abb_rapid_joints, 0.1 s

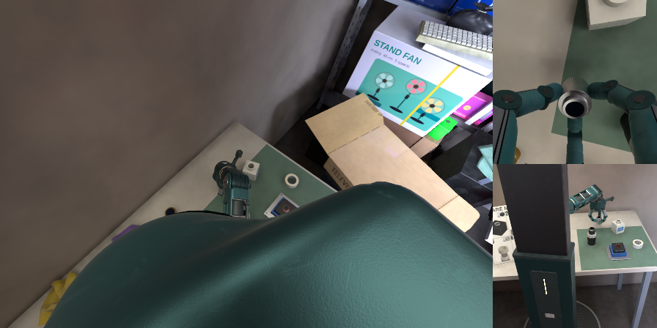R joints 38 -4 97 27 -52 137, 396 -195 90, 12 -8 -99, -99 9 -13, 32, tips 0 -24 152, 22 13 152, -20 12 152. Torso joints 839. Base. Camera 82 -40 915, 37 -28 -89, -61 -79 0
MoveAbsJ [38.0,-3.8,96.7,26.7,-52.0,137.3], vmax, fine, tool0;
g_MoveTo 32.3;
Set_thumb [0.0,-24.4,152.1];
Set_index [22.0,12.7,152.2];
Set_middle [-20.4,11.8,151.6];
Set_torso [839.4];
Set_base [0.0,0.0,0.0];

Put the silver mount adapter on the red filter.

MoveAbsJ [45.2,-12.1,106.2,40.5,-49.8,115.9], vmax, fine, tool0;
g_MoveTo 17.1;
Set_thumb [0.0,-9.9,145.6];
Set_index [2.5,2.7,142.7];
Set_middle [-2.9,2.3,143.1];
